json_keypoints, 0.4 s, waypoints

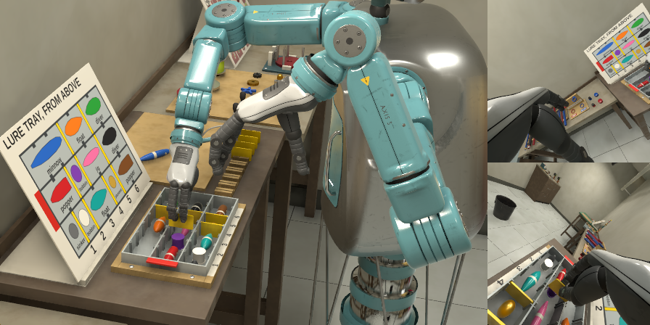R 444 81 69, 4 10 -99, 18 98 11, 0, tips 15 40 124, 21 53 125, 4 53 125. L 309 475 389, 0 0 -100, -100 0 0, 96, tips 15 12 123, 21 -106 124, 4 -106 125. Base. Camera 352 1483 900, -2 -89 -45, -100 -1 5
{"right": {"points": [438.9, 68.5, 188.5, 441.8, 71.0, 68.2, 445.5, 90.5, 70.3], "thumb": [15.4, 40.1, 123.7], "index": [21.3, 53.1, 124.8], "middle": [3.7, 53.2, 125.1]}, "left": {"points": [308.5, 475.5, 508.8, 250.7, 475.4, 388.7, 366.7, 475.2, 388.9], "thumb": [15.1, 12.0, 123.1], "index": [21.2, -105.7, 124.2], "middle": [4.1, -106.2, 125.3]}, "base": [0.0, 0.0, 0.000]}

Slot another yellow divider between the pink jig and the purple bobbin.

{"right": {"points": [438.9, 68.5, 181.7, 441.8, 70.8, 61.3, 445.5, 90.5, 63.5], "thumb": [15.4, 49.1, 120.7], "index": [20.3, 48.0, 122.4], "middle": [4.3, 49.6, 123.4]}, "base": [0.1, -0.2, 0.000]}
